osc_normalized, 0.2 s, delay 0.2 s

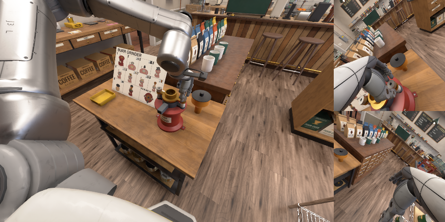R 406 -388 444, 0 0 -100, 100 0 0, 104, tips 9 -10 133, 25 112 135, 7 113 135, -11 113 131. L 531 138 221, -2 2 -100, -100 1 2, 29, tips 15 -28 134, 26 -73 135, 7 -73 135, -11 -43 71. Base. Head 25 45. Camera 127 33 546, 64 30 -71, 42 -91 0

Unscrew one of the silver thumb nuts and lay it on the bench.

[0.000, 0.002, 0.001, 0.000, 0.000, 0.000, -1.00, 0.000, 0.000, 0.000, 0.000, 0.000, 0.000, 0.000, 0.000, 0.000, 0.000, 0.000, 0.000, 0.003, 0.006, -0.025, 0.006, -0.006, -0.294, 0.44, 0.000, 0.000, 0.000, 0.000, 0.000, 0.000, 0.000, 0.000, 0.000, 0.000, 0.000, 0.000, 0.000, 0.000, 0.000, 0.000, 0.000]
